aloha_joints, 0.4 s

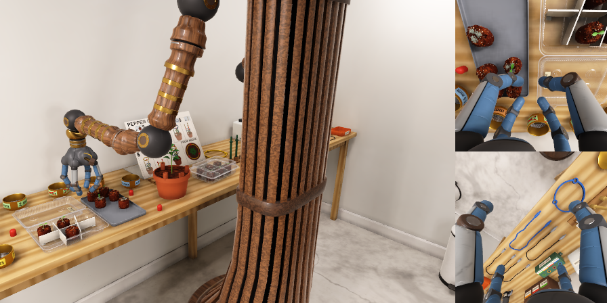R joints 17 52 88 99 -52 -97 -109, 280 -778 256, 1 0 -100, 100 -7 1, 195, tips 0 -110 179, 109 0 179, 0 109 179, -109 0 179. L joints -94 -18 103 92 17 -96 -54, 542 455 90, 0 1 -100, -70 72 1, 50, tips 0 35 179, 35 0 179, 0 -35 179, -34 0 179. Torso joints 595. Base. Camera -740 989 702, 64 -70 -33, -73 -68 3
[-1.640, -0.308, 1.803, 1.608, 0.292, -1.674, -0.939, 0.25, 0.000, 0.035, 0.179, 0.035, 0.000, 0.179, 0.000, -0.035, 0.179, -0.034, 0.000, 0.179, 0.294, 0.906, 1.544, 1.726, -0.905, -1.688, -1.903, 1.00, 0.000, -0.110, 0.179, 0.109, 0.000, 0.179, 0.000, 0.109, 0.179, -0.109, 0.000, 0.179, 0.595, 0.000, 0.000, 0.000]

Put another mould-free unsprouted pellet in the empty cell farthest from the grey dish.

[-1.755, -0.401, 1.713, 1.586, 0.395, -1.634, -0.739, 0.26, 0.000, 0.034, 0.179, 0.035, 0.000, 0.179, 0.000, -0.035, 0.179, -0.034, 0.000, 0.179, 0.295, 0.906, 1.545, 1.727, -0.904, -1.688, -1.905, 1.00, 0.000, -0.110, 0.179, 0.109, 0.000, 0.179, 0.000, 0.109, 0.179, -0.109, 0.000, 0.179, 0.596, 0.000, 0.000, 0.000]
